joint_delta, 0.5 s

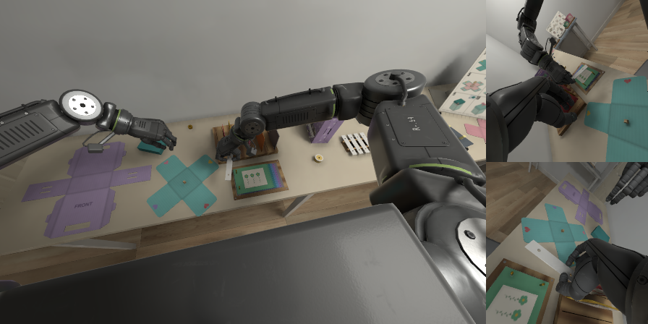R joints 84 36 -106 111 81 -44 -1, 420 -27 912, -8 -11 -99, 22 97 -13, 8, tips 15 25 90, 15 53 91, 5 38 53, -9 36 47, -18 35 43. L joints 85 61 -94 107 122 -55 -70, 455 160 1004, 10 -14 -99, 17 98 -12, 12, tips 12 -27 105, 19 -51 106, 6 -52 105, -9 -34 55, -18 -33 50. Torso joints 767. Base. Head -12 60. Camera 119 -12 1420, 49 -10 -87, -20 -98 0

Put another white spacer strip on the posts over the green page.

R399504522397650560159492t501508497i501493497m500500500r500500500l500500500 L500500500500501500500501t500500500i500500500m500500500r500500500l500500500 B500500500 E500500
